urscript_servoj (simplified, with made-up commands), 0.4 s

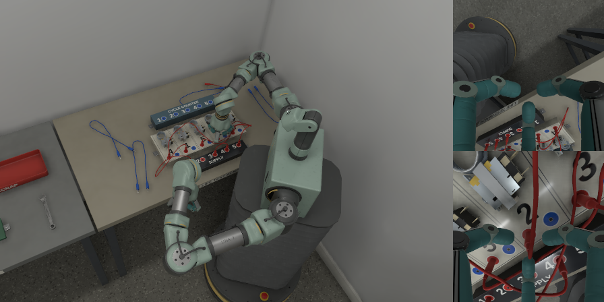R joints 79 66 -91 138 -135 104 69, 333 -287 53, 1 -1 -100, -87 49 -1, 39, tips 0 -28 133, 24 14 133, -23 13 133. L joints 91 42 -76 127 -125 125 78, 383 167 186, 0 0 -100, 81 58 0, 24, tips 0 20 133, 17 -10 132, -17 -10 133. Torso joints 378. Base. Camera 252 846 1540, 1 -58 -81, -98 -18 11
right: servoj([1.3736, 1.1561, -1.5892, 2.4025, -2.3549, 1.8091, 1.2056])
right: rq_move(185)
right: set_thumb([0.000, -0.028, 0.133])
right: set_index([0.024, 0.014, 0.133])
right: set_middle([-0.023, 0.013, 0.133])
left: servoj([1.5945, 0.7297, -1.3332, 2.2232, -2.1783, 2.1886, 1.3592])
left: rq_move(212)
left: set_thumb([0.000, 0.020, 0.133])
left: set_index([0.017, -0.010, 0.132])
left: set_middle([-0.017, -0.010, 0.133])
set_torso([0.378])
set_base([0.000, 0.000, 0.0000])

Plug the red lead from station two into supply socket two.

right: servoj([1.5038, 1.2075, -1.5330, 2.3815, -2.2398, 1.9119, 1.0736])
right: rq_move(173)
right: set_thumb([0.000, -0.030, 0.133])
right: set_index([0.027, 0.015, 0.133])
right: set_middle([-0.027, 0.015, 0.133])
left: servoj([1.5943, 0.7298, -1.3330, 2.2244, -2.1786, 2.1887, 1.3602])
left: set_index([0.017, -0.010, 0.133])
left: set_middle([-0.018, -0.010, 0.133])
set_base([0.000, 0.000, 0.0003])
